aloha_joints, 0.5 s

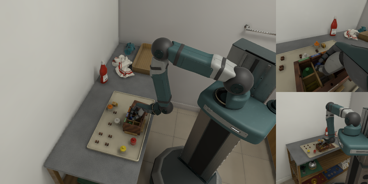R joints 66 76 123 -72 52, 273 -388 71, 61 -19 -77, -26 -96 3, 4, tips 16 34 124, 16 60 125, 7 44 65. Torso joints 771. Base. Camera 810 160 1047, -51 -49 -70, -74 67 6
[1.149, 1.326, 2.143, -1.255, 0.916, 0.04, 0.016, 0.034, 0.124, 0.016, 0.060, 0.125, 0.007, 0.044, 0.065, 0.771, 0.000, 0.000, 0.000]

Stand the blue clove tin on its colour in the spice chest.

[1.154, 1.243, 2.223, -1.250, 0.912, 0.07, 0.015, 0.031, 0.125, 0.016, 0.061, 0.125, 0.007, 0.044, 0.067, 0.771, 0.000, 0.000, 0.000]
